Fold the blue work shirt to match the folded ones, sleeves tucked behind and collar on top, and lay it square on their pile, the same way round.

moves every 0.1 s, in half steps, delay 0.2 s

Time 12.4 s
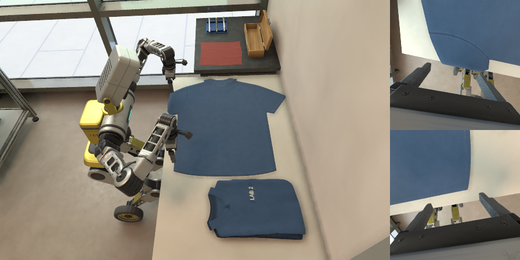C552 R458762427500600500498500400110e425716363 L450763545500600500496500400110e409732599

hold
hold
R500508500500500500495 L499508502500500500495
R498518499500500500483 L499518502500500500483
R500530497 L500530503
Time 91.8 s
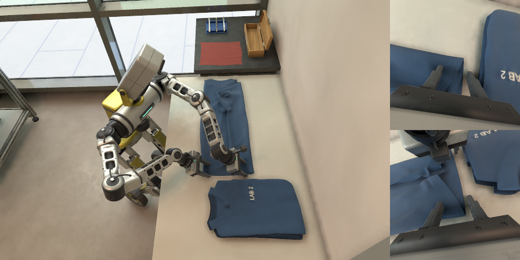C552 R499787413572570501497504400057e404735368 L543787413561579501497504400057e490734481

R502504501 L500510500
R500504500 L499510502
R500504500 L499512502499500502500
R500504503 L500512503
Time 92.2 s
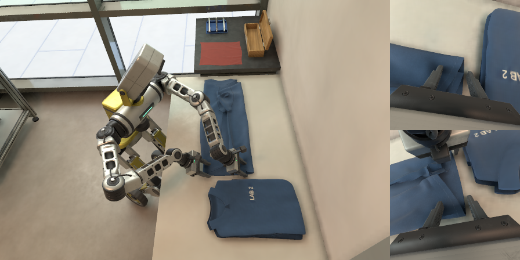C552 R499787413572569501497504400057e405735368 L543788413561579501497504400056e490734481

R500504506499500502493 L499510504499500502494
R502502507 L499510507
R502502507500500500494 L499510507500500503490
R500502506 L501510508
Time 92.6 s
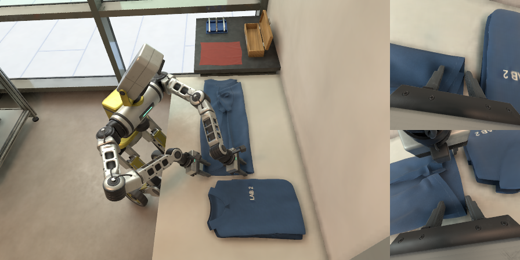C552 R499788414572570500497504400049e405735368 L543788414562579501496504400050e491734482

R500504506500500500492 L500512506497500503496
R502506507 L499512507
R502506507500500500494 L499512507500500503493
R500506506 L501512508
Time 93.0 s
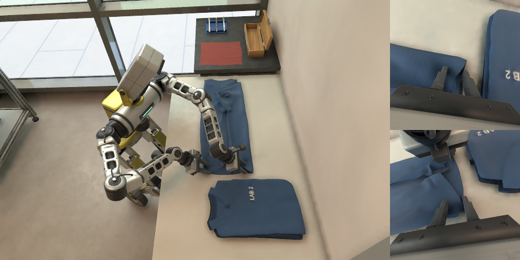C552 R499788415572569500497504400036e406735368 L543788415562579501496504400036e492733484

R500506506500500503494 L502512507500500503494
R499508507 L501512508
R500508506500500503493 L500512506499500502494
R501506508 L501512508
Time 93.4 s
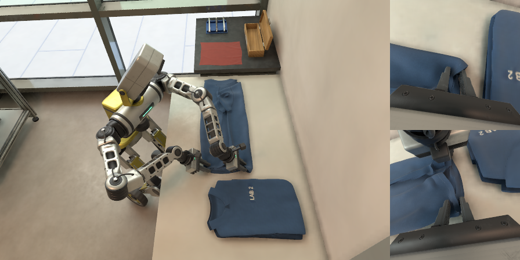C552 R499788417572569500497504400024e407736369 L543788416561579501496504400023e493732485

R502508507500500503494 L502512507500500503494
R502508507 L501512508
R500508506500500500494 L501512508500500503495
R499508507 L501510508
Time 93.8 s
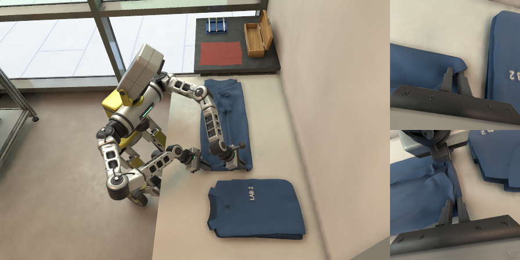C552 R499788418572569500497504400013e408736369 L543788418561579500496503400013e495731487

R499508507 L502510507
hold
hold
L502510504502498501500
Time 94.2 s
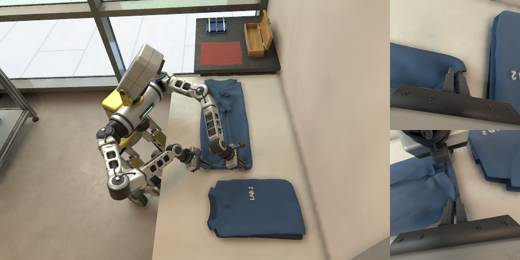C552 R499788419573569500497504400007e409736369 L543788419561579500496503400007e496730488

hold
hold
L502512501
hold
hold
L502510501
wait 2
L502512501
hold
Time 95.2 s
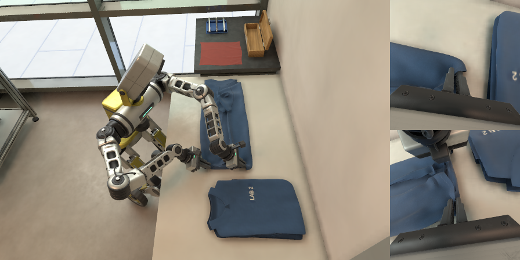C552 R499788419573569500497504400007e409736370 L543788419561579501497503400007e496730488

hold
hold
L502510501
hold
hold
L502512501
hold
hold
hold
L502510501
hold
hold
L502512501
hold
hold
hold
R499510502 L502510501
hold
R499508502
L502512501
hold
hold
hold
L502510501
hold
R500510500
L502512501
R499508502
hold
hold
hold
L502510501
R500510500
hold
hold
R500508500 L502512501
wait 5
L502510501
hold
hold
R500506500 L502508501
R500504500 L502506501
R500502500 L502504501
R500500500 L502502501
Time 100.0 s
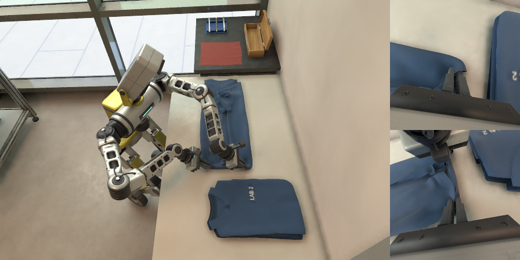C552 R499788419573569500497504400007e409736370 L543788419561579501497504400007e496730488

R500498500 L502500501
R500496500500500503490 L502496501
R500488497499500502500 L503488497497500500500
R499480492494500500500 L501480493492500501500
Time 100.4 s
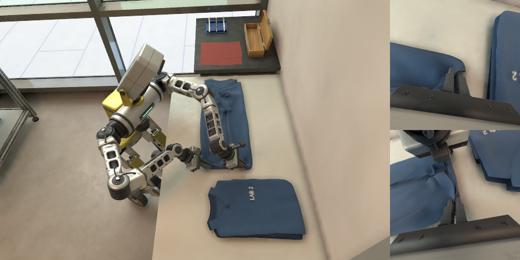C552 R499787419572569500497504400006e409736370 L543788419561579501497504400006e496730488

R500470487494500500500 L500470487487500500495
R500464484493500502500 L500464484486500498500
R499460483492500501500 L500460484486500498500
R501458483490500499500 L499458483486500498500
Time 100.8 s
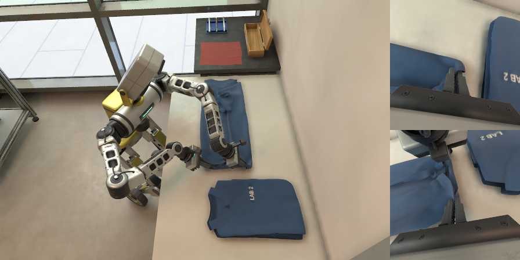C552 R499784418571570499497501400004e408733370 L543784418561580498497500400005e496728489

R501460483490500502500e493470505 L499460483484500500500
R500464484492500501500e492468506 L501462483484500500500
R500470487493500502500e493480502 L502468486487500500500
R499476489494500500500e496488502 L499476489491500498500
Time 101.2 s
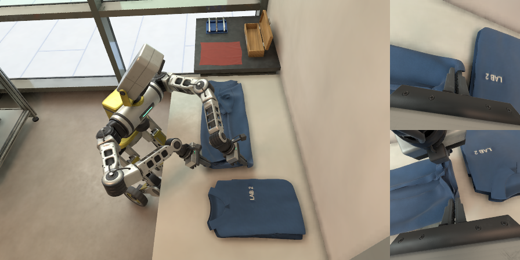C552 R499775415571570494497495400004e406727370 L543776415561578489497489401004e496724491

R500486494 L500486494496500499500
hold
hold
hold
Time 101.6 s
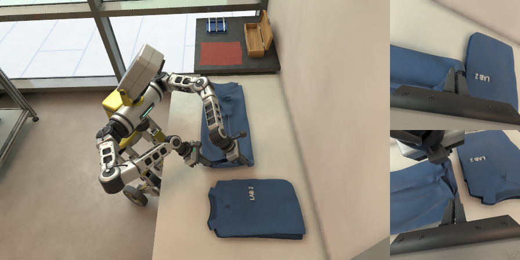C552 R499769412571570491497490401004e405724371 L542769412562577483497481402004e496722492

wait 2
R500496494499500502500 L500496494496500499500
R500488487497500500500 L499488489492500501500
R501482483496500499500 L499482483490500499500
R500478482494500500500 L500480479487500500500
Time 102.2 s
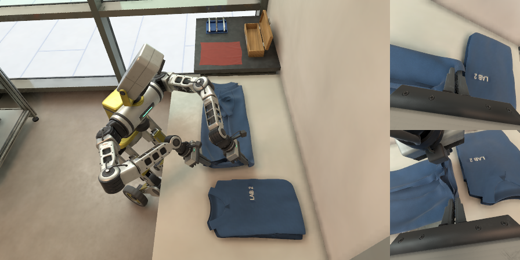C552 R499768411570570491497490401004e405724371 L542768411562576481497479402004e496722492

R498474477494500500500 L499476476486500498500
R498472475493502499500 L499472476484500500500
R498470472493502499500 L498468472483500499500
R499466470492500501500 L497466469480500499500
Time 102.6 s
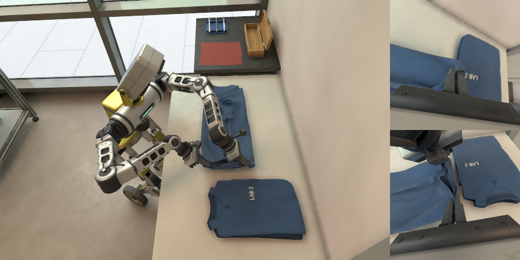C552 R499763407571570488497486401004e403722370 L542763406562574474497470405004e495721492

R497464469490500499500 L499464467480500499500
R499462470490500499500 L499462467480498499500
R500460469490500499500 L499460467479498500500
R499460467490500499500 L499458467477500499500
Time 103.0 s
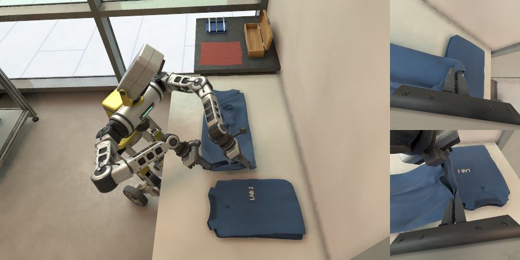C552 R498755400571568483497479402004e399720370 L542756400563569464497456410004e494720491

R497458469492500501500 L497458469480500499500
R499458470492500501500e488482505 L499458470483500499500
R499458470492502501500 L501458472484500500500
R499460473492502501500 L499458470483500501500
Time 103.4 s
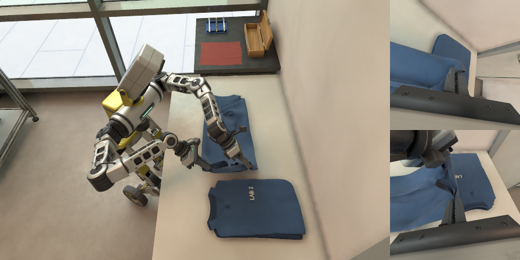C552 R498746393571567479497473404004e397718370 L542747393563563455497443418004e492719488

R499462473493500499500 L501460472484500500500
R499462473493500499500 L499464473484500500500
R499464476493500499500 L498466477484500500500
R501466480492500501500 L500466479487500500500
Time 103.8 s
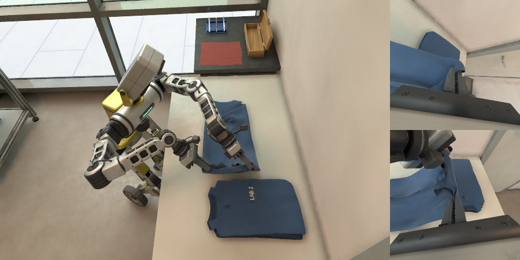C552 R498738387571566475497467406004e395715371 L542738387563558448498434425004e488719484

R500470482 L500468482487500500500
R497474485494500500500 L500474484490500499500
R499480489 L502478488493500499500
R501484490497500500500 L501484490493500499500
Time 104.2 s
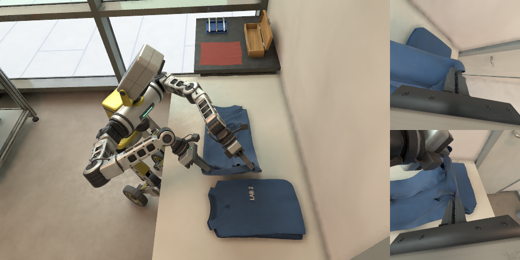C552 R498731383570565472497463407004e395713372 L541731382563552442498427432004e484719480

L500492494
hold
R500500500
hold
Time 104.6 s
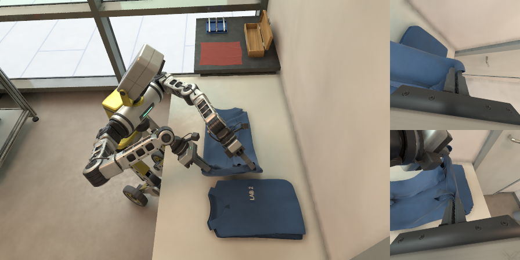C552 R498728381570565471497461408004e395712373 L541728381563550440498425434004e481719478

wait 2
R499496510 L502496507502500501500
R500494518 L503494518
R502492525501500498500 L502492525
R502494528 L502494528
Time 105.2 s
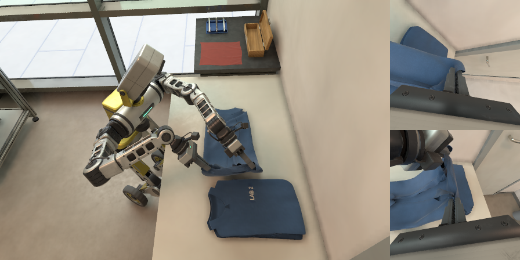C552 R498728382570565471497461408004e395712373 L541728381563550441498425434004e482719479

R501494530 L501494530503500500500
R501492533503500500500 L503492534
R501492535e508482512 L504492535503500500500
R502492538 L503494537
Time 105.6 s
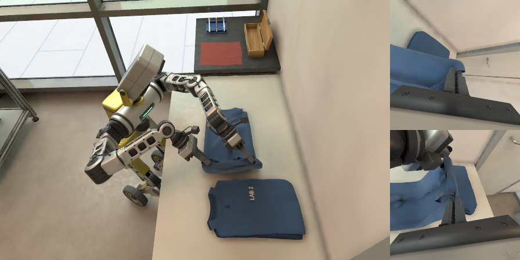C552 R498726388571564471497462408004e397710374 L542726387563551441498426433004e488715487

R502492541503500500500 L503494539503500503500
R502494541 L503492542504500501500
R502496544503500500500 L502496544504502501500
R502498547503500500500 L502498547
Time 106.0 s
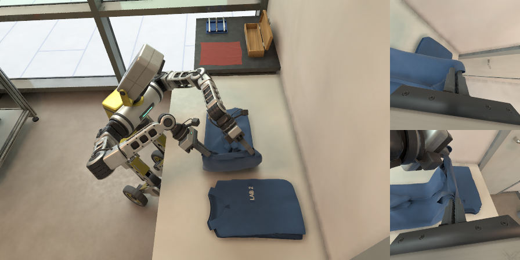C552 R499724397571565473497464407004e399707377 L542724397562553442498427431004e493712496

R503500549503500500500 L504498548503502503500
R501500551506500500500 L505498549506502502500e512486547
R503498552506500500500 L504498551506502502500
R503500555506500500500 L503498555506502502500
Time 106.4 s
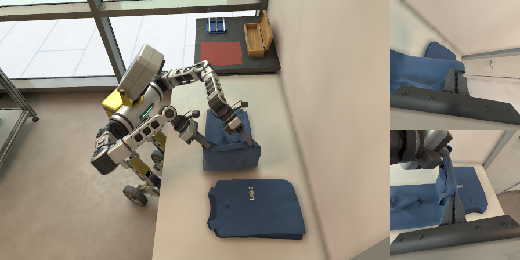C552 R499724408571565474496467406004e403704380 L543724407561555443498429429004e498709507

R503500558506500500500 L505500556506504505500
R503500558507500501500 L505500556506504505500
R503500558e521482528 L503500555507504504500
R503500558506498500500e519482530 L505502556507502504500
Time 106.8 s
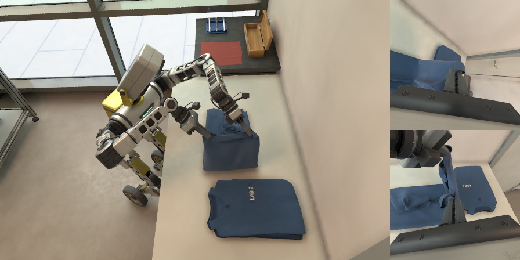C552 R500724420571566477496471404004e408701384 L544724419558559444498432426004e501707518

R503502558507498501500 L503502558506502502500
R503504558507500501500 L503504558506504502500
R503510558508500499500 L505510559506502505500
R503516561508500499500 L503516558506502505500
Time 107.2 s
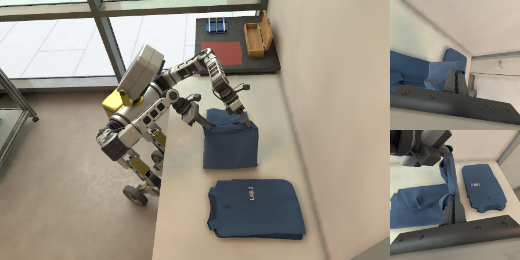C552 R501724431571567480497475403004e413697390 L545724430556562446497436424004e502708529

R502524559508500499500 L503520558506502502500
R503526558508500499500 L505524559506502502500
R503528558508500499500 L503530558507502504500
R502532557507500501500 L503532555507504504500e497512547
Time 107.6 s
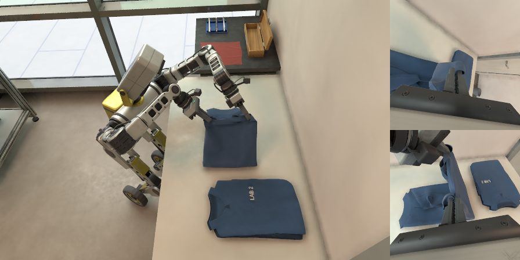C552 R502727444571568484496481402004e418696396 L545727443554566447497439421004e504710541

R502532554507498501500 L503532552507504504500
R503532549507498501500 L501532551505502504500
R503534549506500500500 L503534549505502504500
R503536549506500500500e522500532 L503536549505502504500
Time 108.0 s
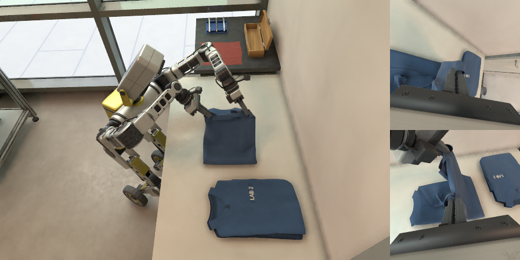C552 R502735458571569489497487401004e424696402 L546734457550570449497443418004e503714551

R502540547506500500500 L502538547505502504500
R502540544506500500500 L502540544505502504500
R502542541506500500500 L503542542505502504500
R502544538506500500500 L502544541502502504500
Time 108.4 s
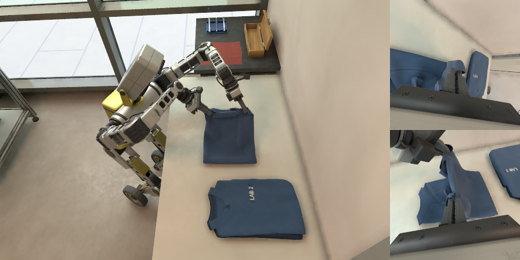C552 R503743469572569491496491400004e430697409 L547743467548573451497445416004e502719561

R500544534506500500500 L501544535502502504500
R500544531506500500500 L501544530503502503500
R501544527 L501542527503502503500
R501542524502498501500 L502542525503502503500
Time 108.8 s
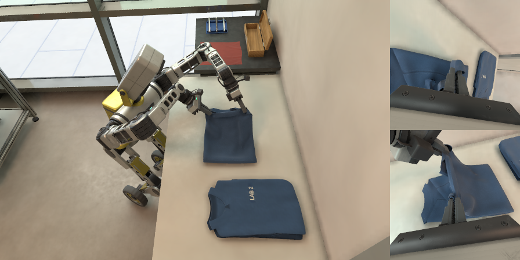C552 R503753477572569494496495400004e435700415 L547752476545575451497447415004e501725569

R500540521502498501500 L502542523505502504500
R500542518504500501500 L500542521
R500540518 L500540518503500503500
R500540518e513512522 L499540517503502503500e494508513
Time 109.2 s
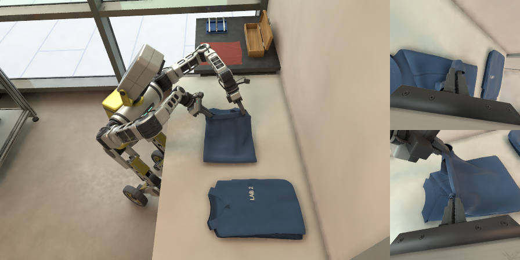C552 R504761481572570496497497400004e440704419 L547760481543577452497449414004e499730573

R501538514 L500538516
R500536513502500501500 L501536514502500501500
R499536510 L501538511503500503500
R501534508 L499534510503502503500
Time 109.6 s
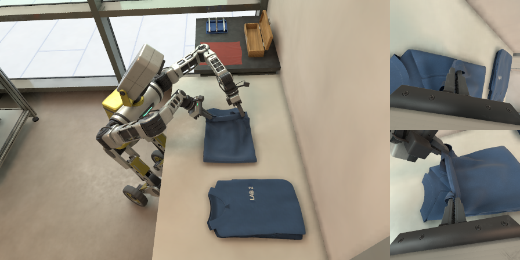C552 R504771486571570496497498400004e443707423 L547770485541578453497450413004e497733577

R501532508502500501500 L501530508
R499528507 L501530508
R499526504 L500528506502500501500
R499522504 L499522504
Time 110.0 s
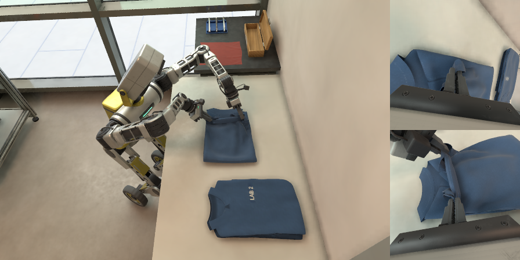C552 R504778488571571497496499400004e446711425 L547778487539580454497451413004e497735578

R500514503 L500514503
hold
hold
hold
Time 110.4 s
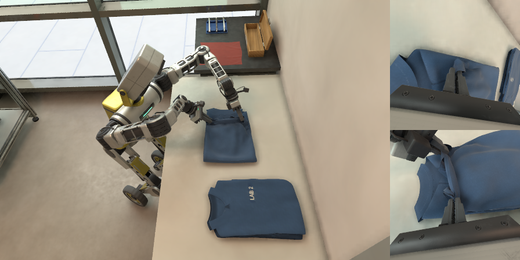C552 R504782488571571497496499400004e447713427 L547782488539580455497452412004e497737579

R500500503 L500498503506500500500
R498502506502500501500 L500498506511500499500
R498502509 L501500508516500500500
R499502510 L501500508516500500500
R499502510 L499500507514500499500
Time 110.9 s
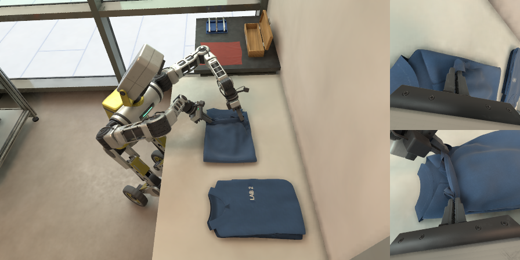C552 R504782489570571497496500400004e448714427 L547781488539582458497455411004e497736578

R499502507500500500510 L500502506514500499510
R499500504500500500505 L500502506513500500505
R500500500500500500507 L500500506513500500500
L500500503514500499507
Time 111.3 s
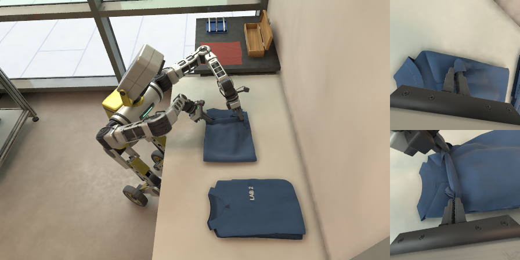C552 R504783491570571497496500400004e448714429 L547782490539585466497464407007e499734575

R501500498500500500515 L500500503514500499517
R500500500 L500500503511500499500e505484488
R500500500500500500509 L500500503511500499508
L500500503513500500500
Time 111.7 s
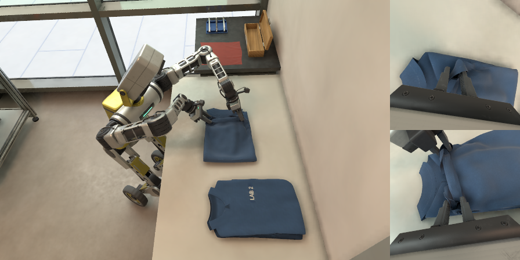C552 R504783491570571497497500400025e448714429 L547782491540589476497475403025e501733572

R500500500502500501508 L499500504514500499509
R500500500 L499500504514500499500
R500500500500500500508 L500500503513500500508
L502500504513500500500
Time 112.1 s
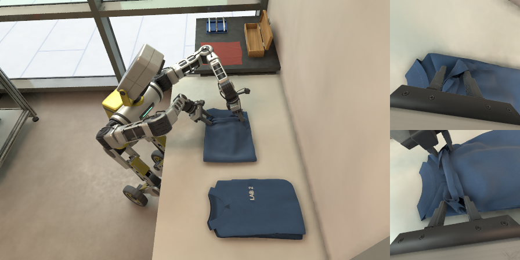C552 R504783491570571498497500400042e448714428 L547782492540590484496485401042e502730569

L500500506511500499500
L500500503508500499500
hold
hold
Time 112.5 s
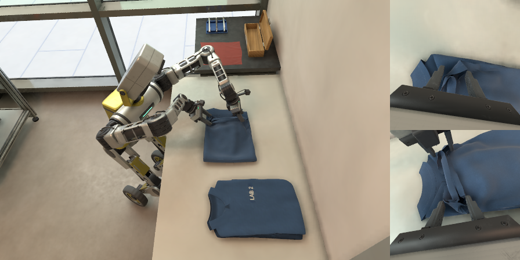C552 R504783491570571498497500400050e448714428 L547782493540591493496494400050e503728565

hold
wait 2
R498500499503500500500 L501500496503500500500
R495502496506500500500 L502502494508500499500
R494502495508500499500 L504504493513500500500
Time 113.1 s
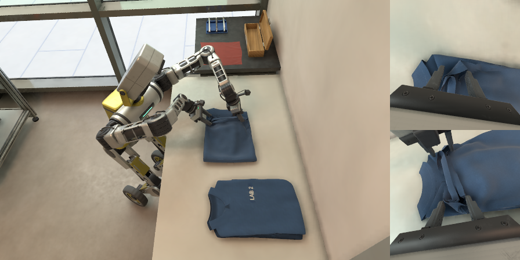C552 R504783491570571498497500400050e448714428 L547782493540591495496496400050e504728564

R494502495511500499500 L504504493516500500500
R495500493511500499500e496498483 L504502493514500499500
R495500496508500499500e495496488 L504502495511500499500
R498498506507500501500 L502502504508500499500
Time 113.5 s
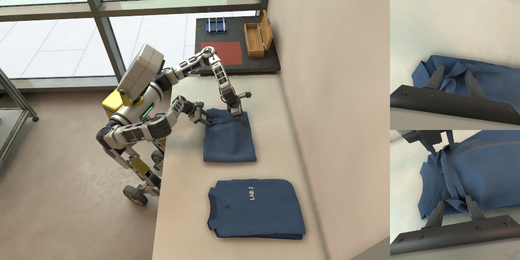C552 R503783490571571502497506400050e448715425 L548782491541591502496504400050e506726559

R498498514507500501500 L501500514506500500500
R500498518508500499500 L502498520506500500500
R499500523511500499500 L500500521506500500500
R499500523513500500500 L500500521506500500500
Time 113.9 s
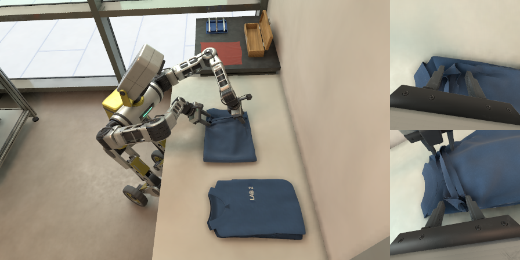C552 R502783491570571506496513401050e447715423 L549782492541591509496511401050e506725556

R499498523513500500500 L501498524506500500500
R501498524511500499500 L502500525506500500500
R501498524513500498500 L502500525507500501500
R501500524514500499500 L501500527
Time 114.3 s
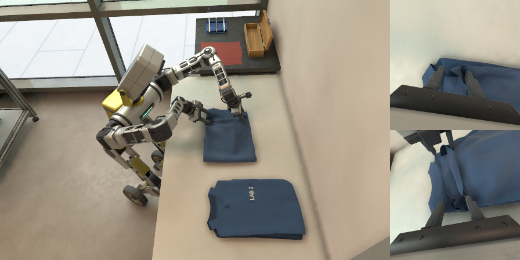C552 R502783496571570513496521402050e449717423 L549782497541590513496516401050e505726559

R499500526513500500500 L501500524503500500500
R499498526513500500500 L501500524
R499498526514500499500 L501502524
R501500524514500499500 L501502524
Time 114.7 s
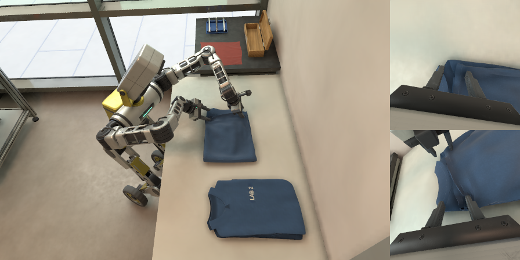C552 R502782501571568519496531405050e450720424 L549782502541590516496519402050e504726562

R502500525513500500500 L501502524
R501500524513500500500e505510507 L501502524e490498518
R501500524513500500500e503508505 L502502523
R500500521511500499500 L500502521
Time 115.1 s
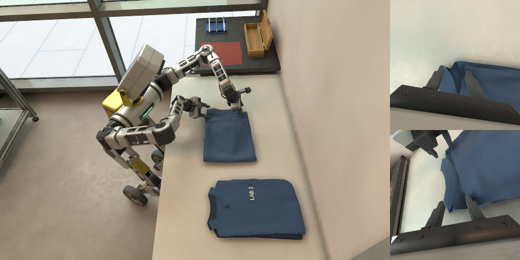C552 R502782507571565526496540409050e451724425 L549783508541590516496519402050e502728567

R502500520511500499500 L500502521
R502500520511498499500 L500500518
R501496517508498499500 L500500516
R499480510504500501500 L496488515497500500500
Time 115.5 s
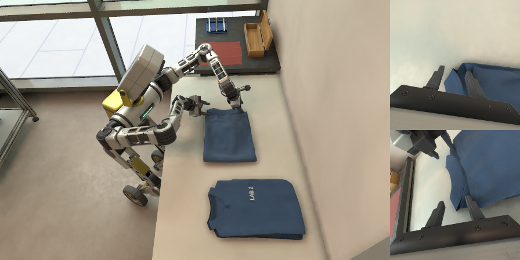C552 R502782512572562532496548413050e452727426 L549783513541590516496519402050e500728571

R500460503502500501500 L489474517492500501500
R501448498500498503500 L483462517489500501500
R501442498498498506500e487460494 L482456519489500501500
R499440492491496508500e483450499 L479450522490500502500
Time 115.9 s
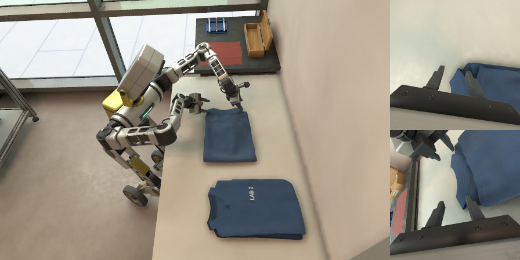C552 R502779514571561535497552415050e452726426 L549781516541590514496517402050e498730576

R499442483484494513500 L476446522492500504500
R500442469480496514500 L473444522493500505500
R499442457480496514500 L475444523493498505500
R498446446480494514500 L475444523493498505500
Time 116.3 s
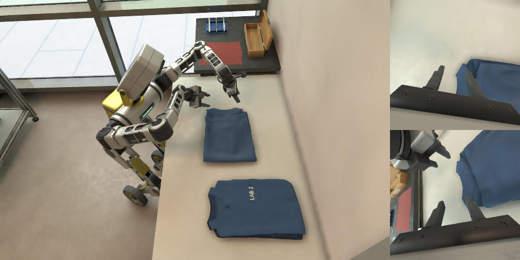C552 R502765512566568533496546411050e449717425 L543769521540591506496508400050e492731582

R499450436480494514500 L476444522493500505500
R500456432483494514500 L478448520496500505500
R500462432484496513500 L479454519496500505500
R499472436485496511500 L481460513496500505500
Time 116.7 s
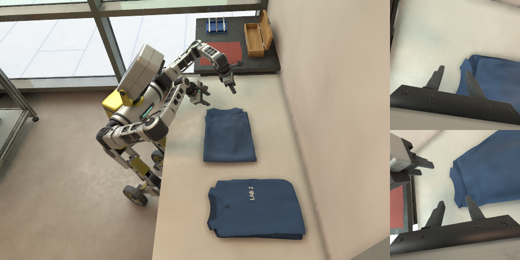C552 R502753500557579524496532405050e444710420 L538757526537593501496503400050e489732586

R500480448488496508500 L484466513
R502488467493498505500 L492480506499500502500
hold
hold
